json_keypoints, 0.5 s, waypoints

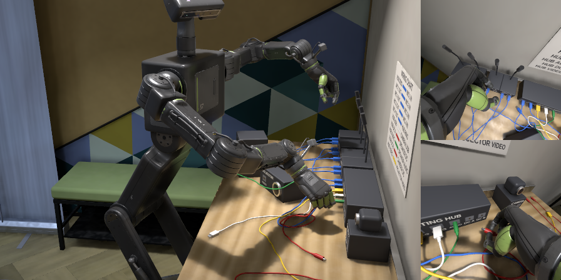R 526 -3 54, 21 31 -93, 88 -48 3, 1, tips 19 33 108, 19 53 110, 7 45 63, -10 43 56, -22 42 51. L 418 390 292, 29 -47 -83, -60 -77 23, 13, tips 15 -27 124, 15 -67 125, 7 -43 74, -10 -40 66, -21 -39 60. Base. Camera 846 -1393 794, -44 83 -35, 89 46 0
{"right": {"points": [500.9, -40.9, 165.0, 516.8, 1.7, 53.5, 535.1, -8.3, 54.2], "thumb": [18.9, 32.8, 107.6], "index": [18.7, 52.5, 109.8], "middle": [6.9, 44.9, 63.1], "ring": [-10.4, 42.7, 55.8], "little": [-21.9, 41.7, 50.9]}, "left": {"points": [383.1, 446.8, 392.2, 408.2, 377.5, 296.1, 428.1, 403.0, 288.6], "thumb": [15.0, -26.9, 124.4], "index": [14.8, -66.7, 125.4], "middle": [6.6, -43.4, 73.9], "ring": [-10.0, -40.0, 65.7], "little": [-21.5, -39.5, 59.5]}, "base": [0.0, 0.0, 0.000]}

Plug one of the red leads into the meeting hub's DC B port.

{"right": {"points": [482.0, -19.4, 175.0, 519.7, 9.2, 64.2, 529.8, -8.2, 65.0], "thumb": [19.9, 49.2, 97.2], "index": [23.7, 33.0, 94.3], "middle": [6.8, 45.0, 63.2], "ring": [-10.6, 43.1, 55.6], "little": [-21.5, 41.6, 51.1]}, "left": {"points": [383.4, 447.1, 391.6, 408.5, 377.8, 295.4, 428.2, 403.2, 288.0], "thumb": [15.1, -26.2, 124.2], "index": [14.4, -66.8, 125.4], "middle": [6.5, -43.6, 73.9], "little": [-21.3, -39.5, 59.6]}, "base": [0.1, 0.1, 0.000]}
